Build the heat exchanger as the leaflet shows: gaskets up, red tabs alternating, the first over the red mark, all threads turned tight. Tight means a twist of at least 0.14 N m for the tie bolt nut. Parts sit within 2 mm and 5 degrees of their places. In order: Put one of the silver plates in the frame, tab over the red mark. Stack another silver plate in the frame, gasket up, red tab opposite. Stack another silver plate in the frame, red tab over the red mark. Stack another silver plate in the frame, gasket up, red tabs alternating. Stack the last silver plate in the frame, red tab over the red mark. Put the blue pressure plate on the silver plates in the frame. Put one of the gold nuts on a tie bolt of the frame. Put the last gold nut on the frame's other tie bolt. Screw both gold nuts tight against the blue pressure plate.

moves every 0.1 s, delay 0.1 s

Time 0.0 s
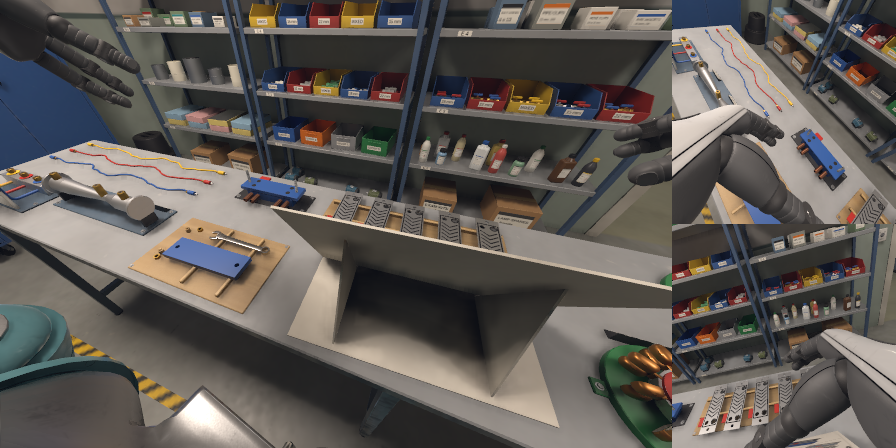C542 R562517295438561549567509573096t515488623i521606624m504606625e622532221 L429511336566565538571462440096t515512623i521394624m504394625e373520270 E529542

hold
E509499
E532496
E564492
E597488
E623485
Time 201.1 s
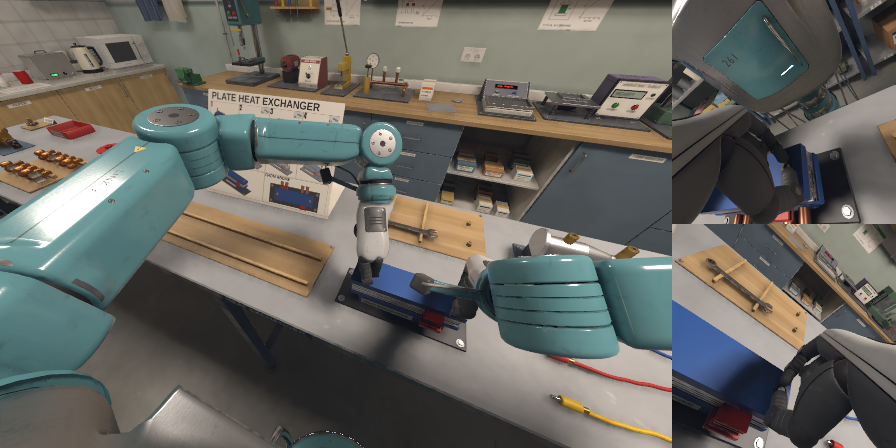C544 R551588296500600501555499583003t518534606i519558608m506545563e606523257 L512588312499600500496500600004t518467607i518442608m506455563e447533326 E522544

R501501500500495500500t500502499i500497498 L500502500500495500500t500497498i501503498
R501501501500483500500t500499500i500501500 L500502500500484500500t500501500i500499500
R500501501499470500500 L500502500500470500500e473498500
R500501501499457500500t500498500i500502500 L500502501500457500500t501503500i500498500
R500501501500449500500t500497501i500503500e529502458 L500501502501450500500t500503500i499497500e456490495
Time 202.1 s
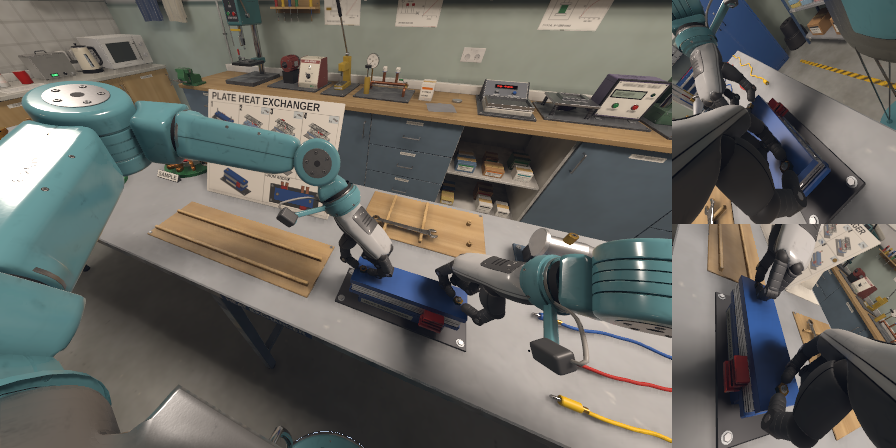C544 R551589297501600499451501587008t519530606i519562608m506545563e621522236 L512588312499600501410499544009t518470607i518438608m506455563e423525322 E522544

R500499501501466500500m500500506e501512503 L500500501500467500500m500501507
R499501501500466500500m500500505e502527507 L499500499499468500500m500500506e497489496
R499501500500467500500e500532510 L499500499499469500500e495509501
R498500499500467500500m500500502 L500500501500468499500m500500502
R499501499500461500500 L500500501501462500500e505526508
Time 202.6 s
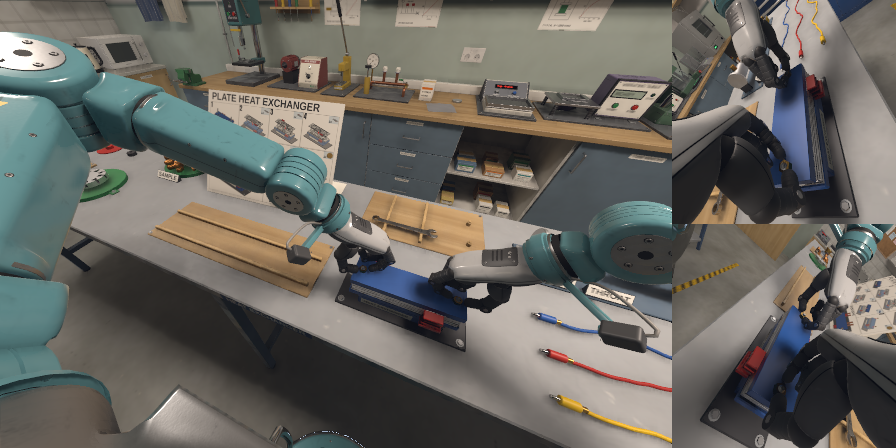C544 R551589297500600500409500542008t518530606i518564608m506544573e622530238 L512589312499600500401499487008t518469607i518436608m506456573e420516320 E522544

R500500500500453500500m500500501 L500500501501454500500m500500501
R499500500500447500500m500500501 L500500502500461499500
R499500499500444500500e471507539 L501499501500481499500
R499501499500443500500 L500500500500495500500
R499500499500443499500e464496537
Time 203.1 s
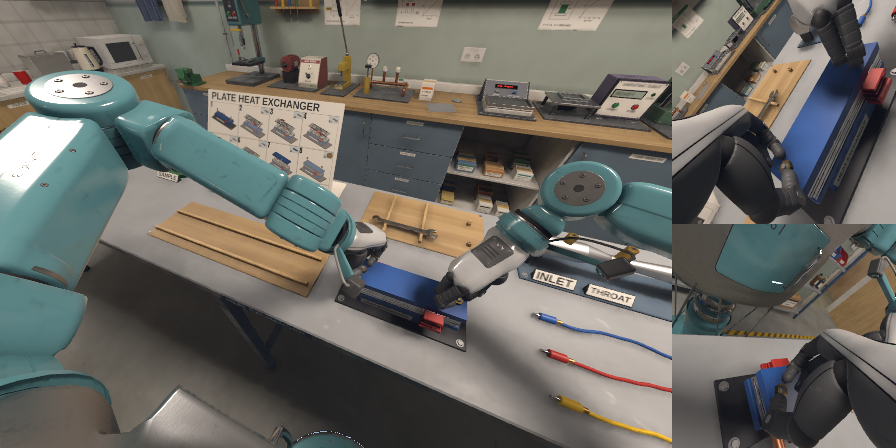C544 R550589297500600500408500460008t518530606i518564608m506544574e612537253 L512588312500600500426500433008t518469607i518436608m506457574e427523323 E522544

R499501499500458499500
R500500500500480499500
hold
hold
hold
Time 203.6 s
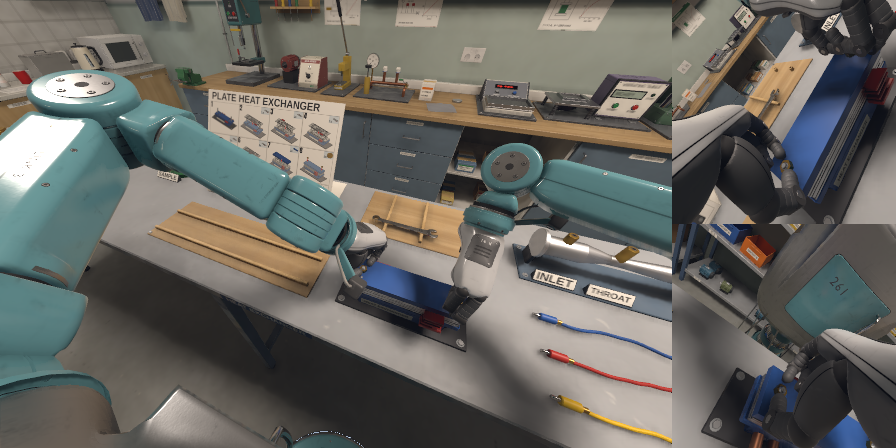C544 R550588296500600499447499415008t518530606i518564608m506544574e601537264 L512588313500600500426500432008t518469607i518436608m506456574e427523323 E522544

hold
R500500500501492500500e495496504 L499500500500492500500
R500500500500486500500 L499500500500486500500
R500500500500489500500 L500500500500489500500
L500500500
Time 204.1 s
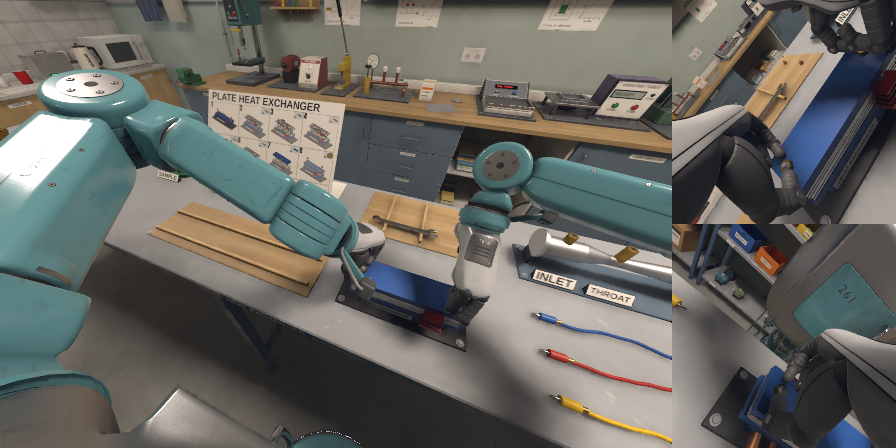C544 R550589296500600500457500410008t518530606i518564608m506544574e600536265 L512588313500600500435500424008t518469607i518436608m506456574e429523323 E522544

hold
hold
Rt500505500i500495500 Lt500495500i501505500
hold
Ri500495500 Li501506500
Rt500499500i501495500 Lt499502500i500506500
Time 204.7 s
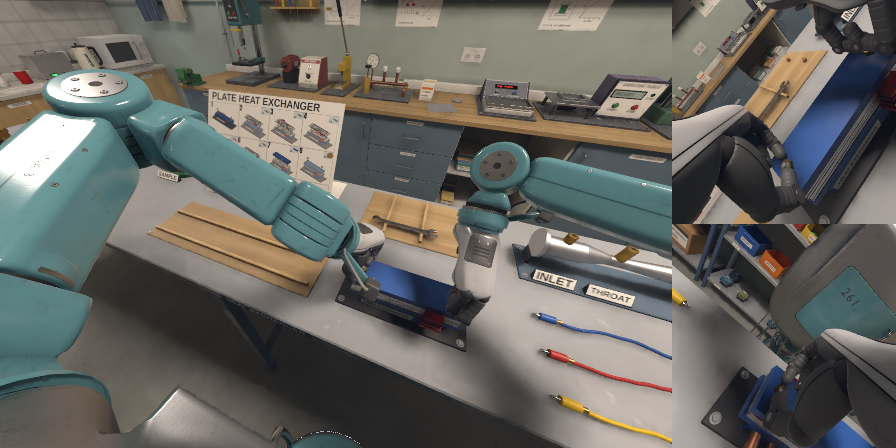C544 R550589296500600500458500409003t518533606i518560608m506544574e599536265 L512588313500600500436500423003t518466607i518440608m506456574e430523324 E522544

Rt500497500i500497500 Lt500498498i500504498
Rt501505496i502492495m500500499 Lt501489493i502511492m500500497
Rt502515492i503486490m500500497 Lt503481489i504517487
Rt502521488i504481485 Lt502481488m500500497
R501500500500504500500m500500497 Lt502486492i503514491m500500497
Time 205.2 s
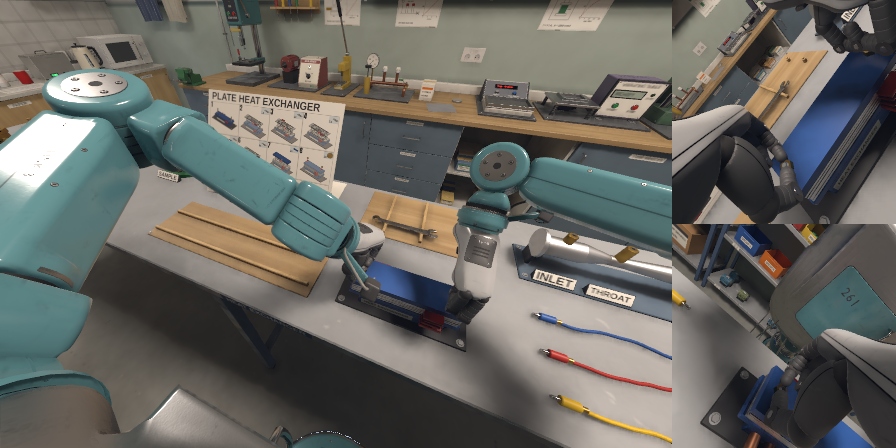C544 R550589296500600500458500409002t518534605i518558608m506544572e599536265 L512588313500600500436500423002t517466606i518442608m506456571e431523324 E522544

R501500500500511500500t502521488i505478485m500500497 Lt502490494i502511493m500500497
R501500500500521500500i505478484m500500497 L500500500500504500500t502492496i501508495m500500497
R501500500500530500500m500500497e519499484 L500500500500511500500i502508495m500500497e490498498
R501501501500536500500t502521487m500500497 L501500500500519500500t502492496m500500497
R501501501500538500500 L501500500500526500500
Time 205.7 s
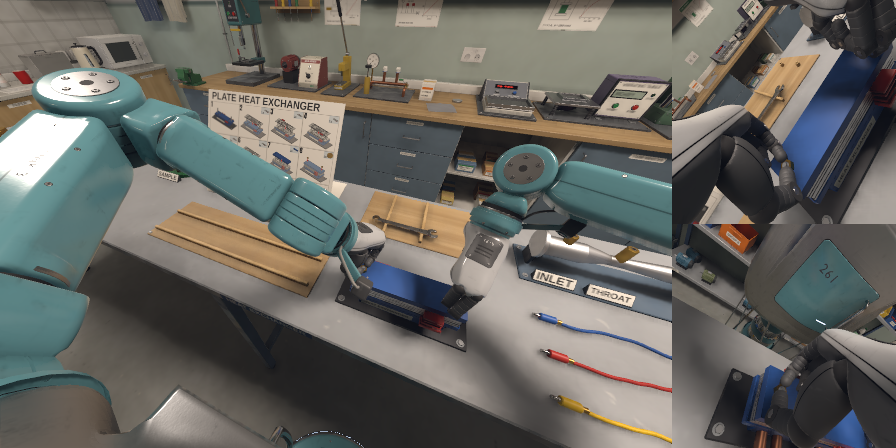C544 R550588296500600500435500424001t518535606i518558609m506544568e604536261 L512588313500600500431500428002t517466606i518442608m506456568e429523323 E522544

R501501501500536500500m500500497e522498476 L501500499500530500500m500500497
R501501501500530501500 L501500499500530499500
R501501501500526501500m500500497 L501500499500527499500t502490494i502511493m500499498e487497496
R501501501500524500500e513497482 L501500499500522500500t502488493i502513492
R501501500500524500500 L501500499500517500500t502485492i502515491m500499499
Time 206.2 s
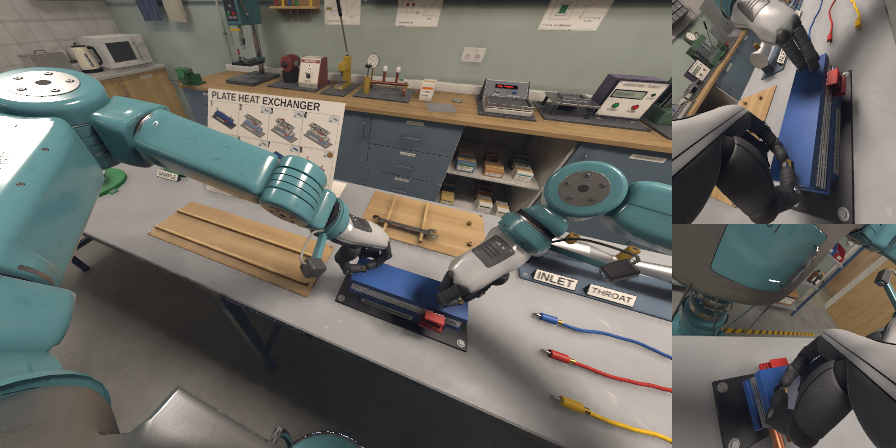C544 R550588297500600500404500472001t518535606i518558609m506544564e615535250 L512588313500600500405500469002t518466606i519442608m506456564e419522321 E522544

R501501500500524500500m500501499 L501500498500515500500t502483490i502516489
R501501501500521500500 L500500498500515500500t502481488i501518487
R501501501500517501500 L500500498500514500500t503480487i503519486
R500501500500514501500e504494492 L500500499500512500500t503482489i504518488
R500501501500512500500 L501501499500512501500t503481488i504518487
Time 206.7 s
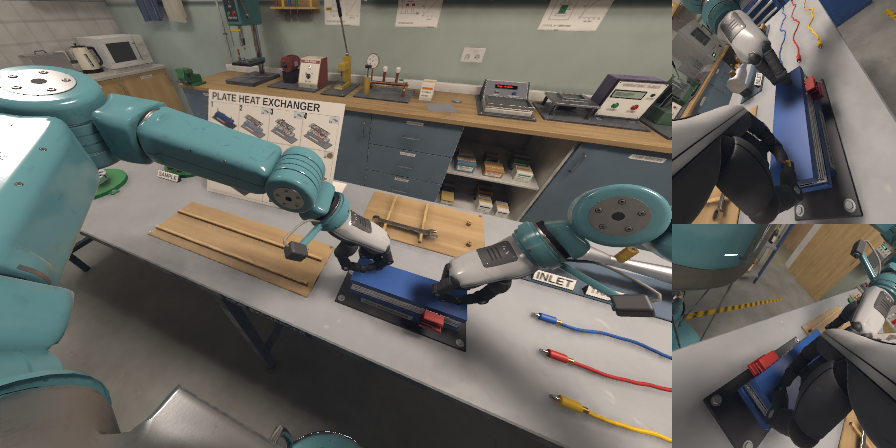C544 R550588297500600500401500513002t517535606i518558609m506545563e619533243 L512588313501600500400501499003t518466606i518442608m506455563e418522320 E522544

R500501501500512500500 L501501499500513501500t503480487i505519486
R501501501500512500500 L500501499500513500500t502480487
R501501501500512500500 L500501498500512500500
R500501501500512500500 L500501498500512501500
R501501501500513500500 L500501498500513501500
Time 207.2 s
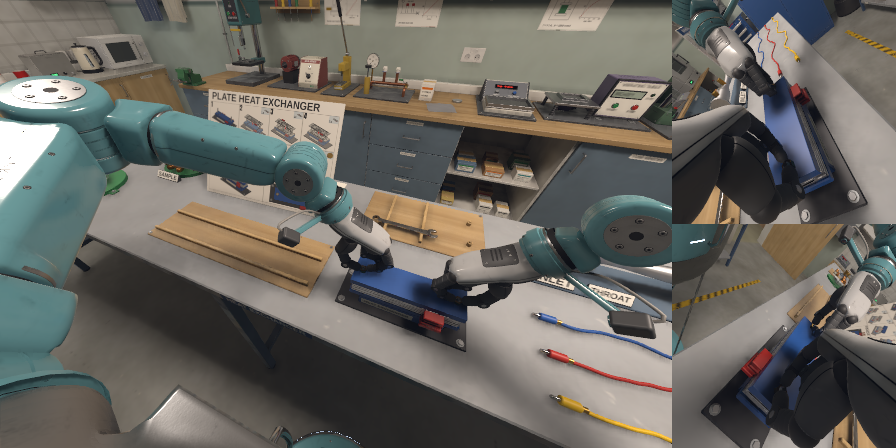C544 R551588297500600500406500533002t517534606i518558609m506545563e621530239 L512588313500600500402500520003t520466606i518442608m506455563e419524321 E522544

R501501501501513500500 L500501498499513500500
R501501501501513500500 L500501498500512500500
R501501501500512500500 L500501498500512501500
R501501501500510500500 L499501498500510501500e506502502
Re499495500
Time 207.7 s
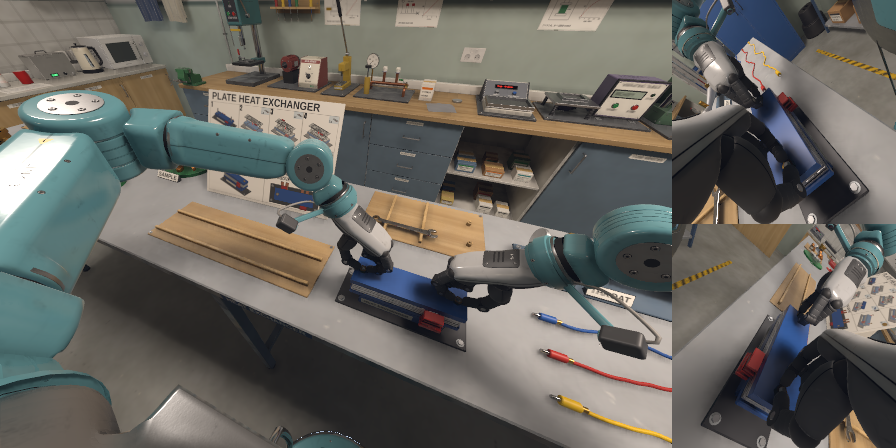C544 R551588297500600500415500553002t516534606i518558609m506545563e622528236 L513588313500600500408500540003t521466606i518442608m506455563e421528322 E522544

L499501498
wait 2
Rt502511494i502488492 L499500498t499489495i502511494
R501500501t500499500i500499500 Lt500499500i500501500
Ri500501500 L499499498t500501500i500499500
R501499501t500498500i500502500 Lt500502500i500498500
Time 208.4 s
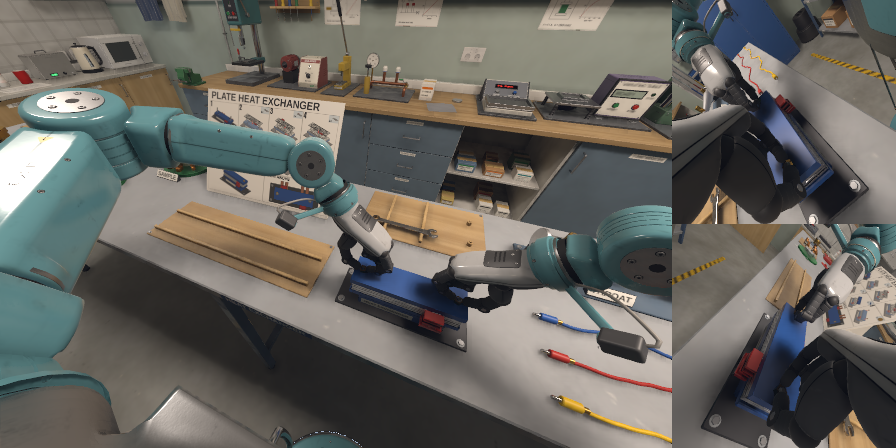C544 R551588297500600500417499555003t516534606i518558609m506545563e622526235 L513587313500600500410500543003t521466607i518442609m506455563e421528322 E522544

Rt500497500i500503500 Lt501503500i500497500
Rt500497500i500503500 Lt500504500i500496500m500500502
Ri499505499m500499502 L500500500t498502500m500501505
Rt501500500i499503499m500499506 Lt497500500m500502507
L500500500500502500500m500501508
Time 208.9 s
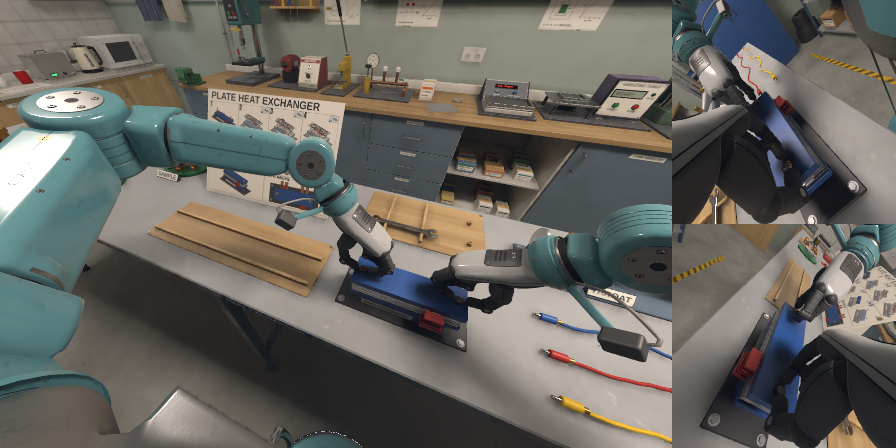C544 R551588297500600501417500555008t516530606i518563609m506544564e622526235 L512587312500600500410500543008t520470607i518437608m506456566e421527322 E522544

R499501499500499500500i500500499m500500506 L500501500500508500500m500500506
R499502499500498500500t501500500m500500506 L500502500500516500500t499500500m500500504
R499502500500497500500m500500505 L500502499500524500500m500500502
R500501500499495500500m500500502 L500501499500528500500e520508505
R500500500499483499500m500500502 L501500500500520500500
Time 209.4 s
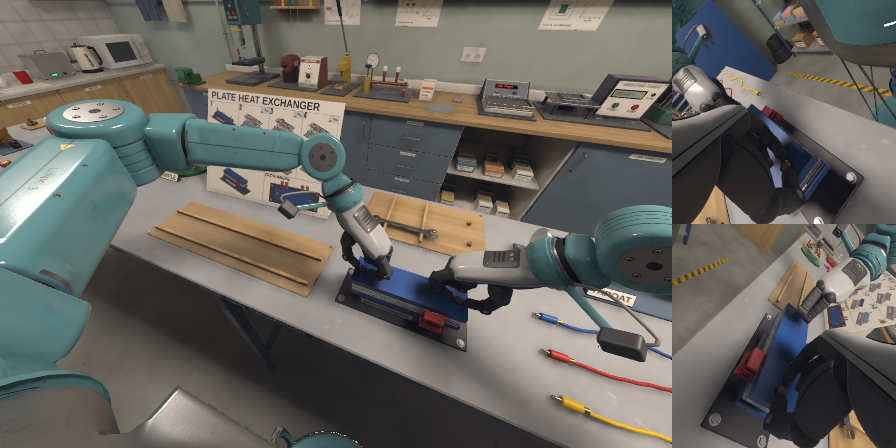C544 R551588297500600500415500552008t517531606i518564608m506543573e622527236 L512588312500600500424500565007t518469607i518437608m506457573e425531323 E522544

R500500500500472500500i500499500 L501500500m500500501
R499500500500478501500
hold
hold
hold
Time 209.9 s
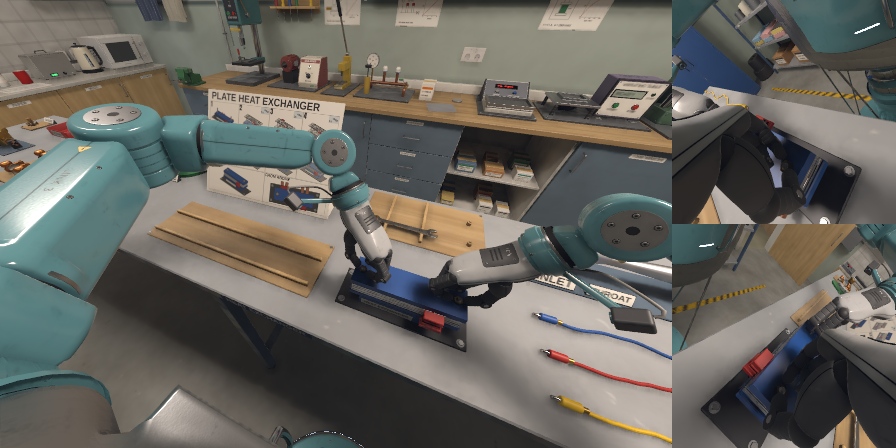C544 R550588297500600500403500526007t517531606i518563608m506543574e621531240 L513588312500600500433500574007t518469607i518437608m506457574e429532324 E522544

Rt500503500i500497500 Lt500497500i500504500
Rt500505500i500495500 Lt499495500i500506500
hold
Rt501502500i501495500 Lt500499500i501506500
Rt501497500i501495500 Lt500502499i500501499
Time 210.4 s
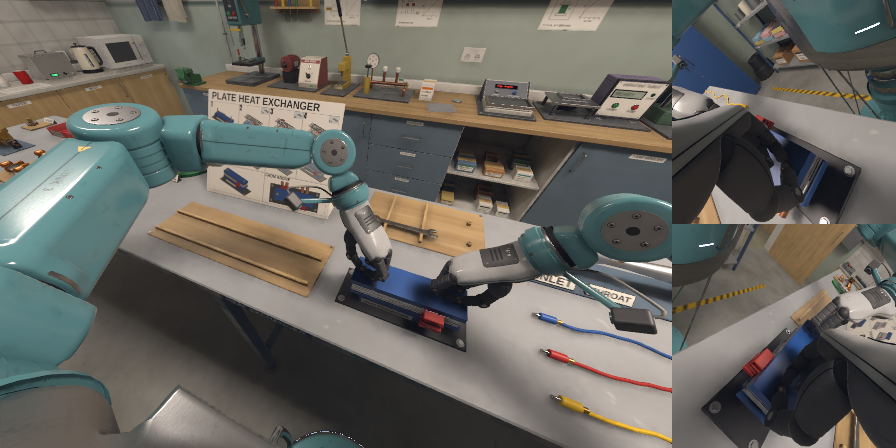C544 R551588297500600500404500526002t517534607i518559608m506543574e621531240 L512588312500600500433500574002t517466607i518442609m506457574e429532324 E522544

Rt500498500i500499500 Lt501493495i502508494m500500498
Rt500502498i500497498m500500499 Lt502484490i503515489m500500497
Rt500505498i500496497m500500498 Lt503479487i505520485
Rm500500497 Li504520486m500500497
Rt500505498i501495497 Lt502479487i504521485m500500497
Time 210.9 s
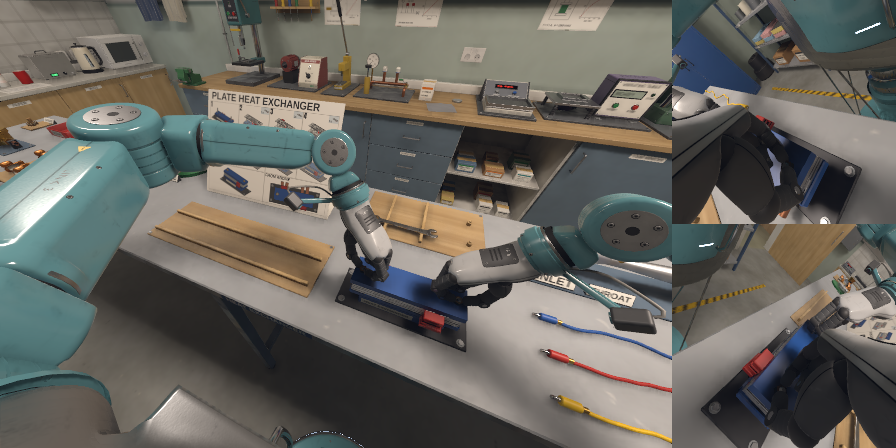C544 R550588297500600500404500526002t518534606i518557608m506543573e621531240 L513588312500600500433500574001t518466606i519442608m506457572e429532324 E522544

Ri501494497m500500498 Lm500500497
Rt500506498i501493497 Lm500500497
Rt501506497m500500498
Rt501507497i502492496 L500500500500501500500t503479486m500500497
L500500500500505500500
Rt501508496i502491495 L500500500500509500500m500500497
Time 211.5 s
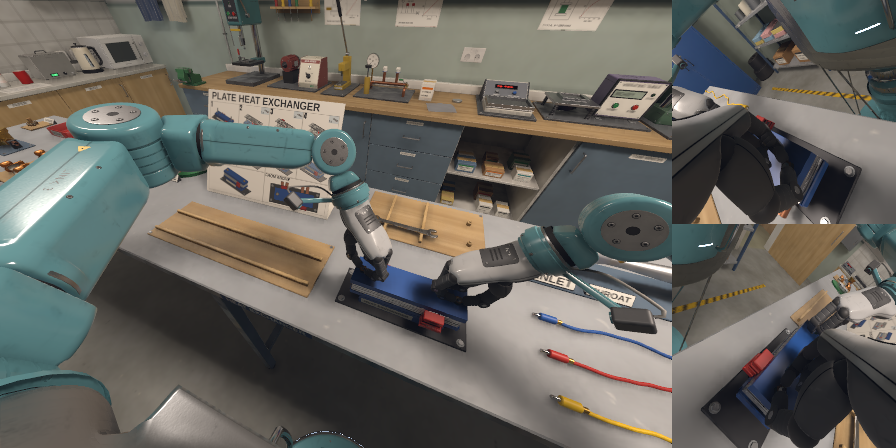C544 R550588297500600500404500526002t518534606i518557608m506543570e621531240 L513588312500600500433500574001t518466606i519442609m506457567e429532324 E522544

R500501499500499500500t500509496i501490495m500500499 L499500499500512500500
L499500499500512500500
Rt501510495i502489494 L499501499500512500500m500499498
R500501500 L499501499500512500500
Rt501512494i502488492m500500499 L499501499500512500500
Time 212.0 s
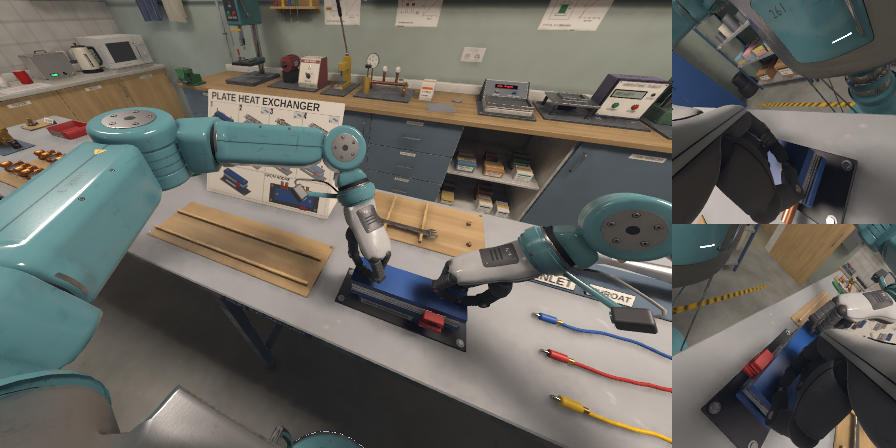C544 R550588297500600500403500526001t518534606i518557609m506543568e621531240 L513588312500600500448500585001t519466607i518442609m507456564e433534325 E522544

L499501499500512500500
R500501499 L499501499500513500500e512499501
Rt501513493i501487491 L499501499500512501500
L499501499500508501500
Rt502514493i502486491m500501499
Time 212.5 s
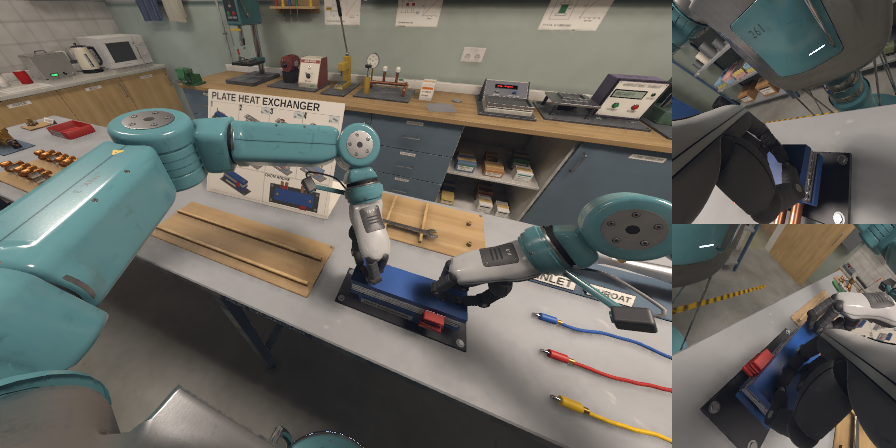C544 R550588297500600500403500526001t518534606i520557609m506543568e621531240 L513588312500600500467500594002t520466607i518442609m507456563e439534326 E522544

hold
Rt503515492i504484490m500501499
hold
Rt503517491i504484489m500500499
hold
Rt503518490i504483488m500500499 Lt499479486i505522483m500499500
hold
Ri504482487m500500499
Rt503519489i504481487
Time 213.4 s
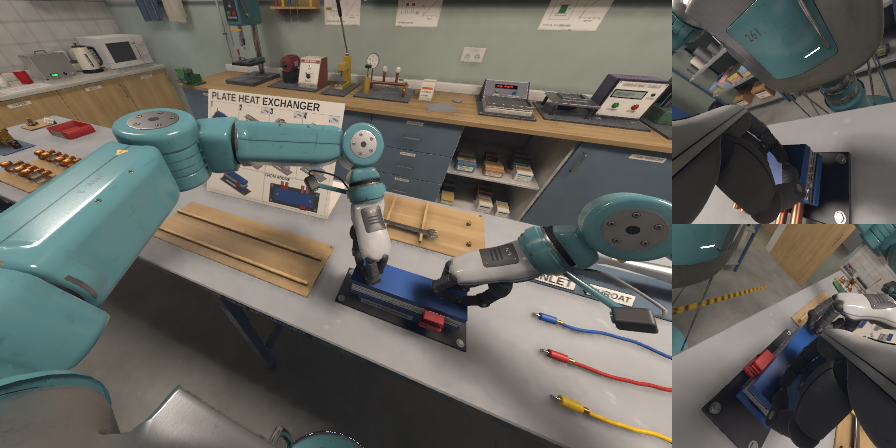C544 R550588297500600500403500525002t517534606i518557609m507544565e621531240 L513588312500600500469500595002t520466607i518442609m506455563e440534326 E522544

hold
Rt503520488i504480486m500500499
R500501500500501500500
R500501500500505500500t503521487i504480485
R501501500500509499500
R501501500501512500500t504522486i504479484m500501499
